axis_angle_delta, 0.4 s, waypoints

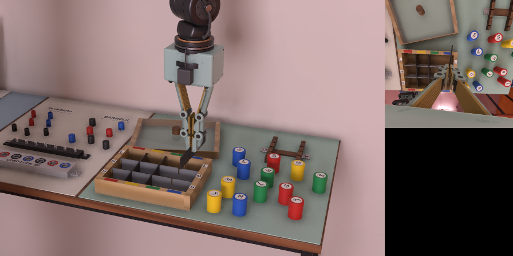R 531 436 113, 1 1 -100, 96 -26 1, 2. Base. Camera 677 -787 740, -11 89 -43, 99 13 2

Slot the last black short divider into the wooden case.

position: -3.6 -3.2 -1.2; rotation: -0.13 0.10 0.99 5.2; gripper: 0.0
base: 0.0 0.0 0.0
